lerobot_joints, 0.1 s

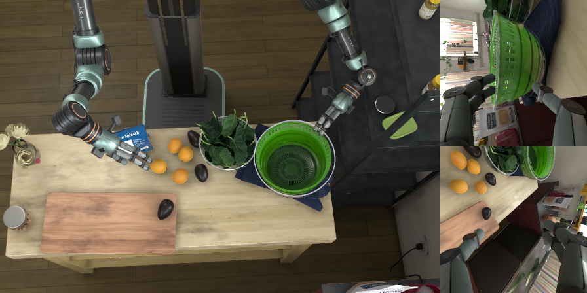R joints 37 -5 91 34 -104 -50, 621 -58 1244, 28 62 -73, 26 69 68, 100, tips 0 -59 146, 12 57 147, -12 58 147. L joints -11 53 53 -34 67 63, 436 528 1031, 72 -60 -35, -25 24 -94, 62, tips 0 40 146, 12 -39 147, -12 -39 147. Torso joints 929. Camera 1072 193 2655, -33 0 -94, -1 100 0
{"right_j1.pos": 37.5, "right_j2.pos": -5.4, "right_j3.pos": 91.2, "right_j4.pos": 34.4, "right_j5.pos": -104.0, "right_j6.pos": -50.0, "right_grip.pos": 79, "right_thumb_x.pos": 0.0, "right_thumb_y.pos": -59.0, "right_thumb_z.pos": 145.8, "right_index_x.pos": 11.5, "right_index_y.pos": 57.4, "right_index_z.pos": 146.5, "right_middle_x.pos": -11.5, "right_middle_y.pos": 58.1, "right_middle_z.pos": 147.1, "left_j1.pos": -11.4, "left_j2.pos": 53.4, "left_j3.pos": 52.8, "left_j4.pos": -34.1, "left_j5.pos": 66.5, "left_j6.pos": 62.6, "left_grip.pos": 49, "left_thumb_x.pos": 0.0, "left_thumb_y.pos": 40.1, "left_thumb_z.pos": 145.8, "left_index_x.pos": 11.5, "left_index_y.pos": -38.7, "left_index_z.pos": 147.1, "left_middle_x.pos": -11.5, "left_middle_y.pos": -38.7, "left_middle_z.pos": 146.9, "t1.pos": 929.4}

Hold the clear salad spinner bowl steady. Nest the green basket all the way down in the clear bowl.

{"right_j1.pos": 37.4, "right_j2.pos": -5.4, "right_j3.pos": 91.3, "right_j4.pos": 34.4, "right_j5.pos": -104.0, "right_j6.pos": -49.9, "right_grip.pos": 79, "right_thumb_x.pos": 0.0, "right_thumb_y.pos": -58.7, "right_thumb_z.pos": 145.6, "right_index_x.pos": 11.5, "right_index_y.pos": 57.8, "right_index_z.pos": 146.5, "right_middle_x.pos": -11.5, "right_middle_y.pos": 58.4, "right_middle_z.pos": 147.0, "left_j1.pos": -14.2, "left_j2.pos": 55.7, "left_j3.pos": 55.5, "left_j4.pos": -31.0, "left_j5.pos": 65.3, "left_j6.pos": 62.8, "left_grip.pos": 68, "left_thumb_x.pos": 0.0, "left_thumb_y.pos": 51.9, "left_thumb_z.pos": 145.6, "left_index_x.pos": 11.5, "left_index_y.pos": -50.6, "left_index_z.pos": 146.9, "left_middle_x.pos": -11.5, "left_middle_y.pos": -51.7, "left_middle_z.pos": 146.9, "t1.pos": 929.5}
